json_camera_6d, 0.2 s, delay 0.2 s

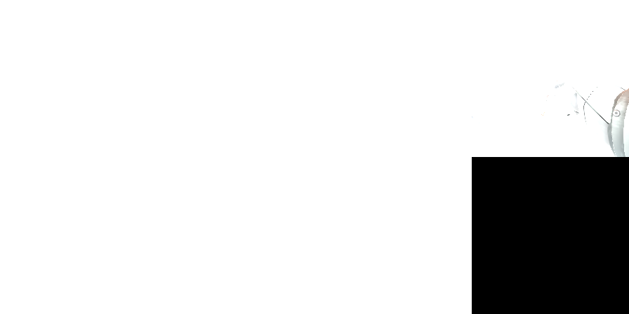R -124 -182 1334, -14 95 28, -79 -28 55, 0, tips 33 78 94, 29 110 121, 5 40 64, -10 37 59. Camera 1430, 3 -98 -20
{"arm": {"position": [-0.124, -0.182, 1.334], "rotation": [-0.600, 0.140, -0.788, -0.788, -0.279, 0.550], "gripper": 0.000, "thumb": [0.033, 0.078, 0.094], "index": [0.029, 0.110, 0.121], "middle": [0.005, 0.040, 0.064], "ring": [-0.010, 0.037, 0.059]}}

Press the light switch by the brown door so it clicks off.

{"arm": {"position": [-0.052, -0.192, 1.438], "rotation": [-0.560, 0.147, -0.816, -0.796, -0.369, 0.480], "gripper": 0.000, "thumb": [0.033, 0.079, 0.094], "index": [0.029, 0.110, 0.122], "middle": [0.005, 0.040, 0.064], "ring": [-0.010, 0.037, 0.059]}}
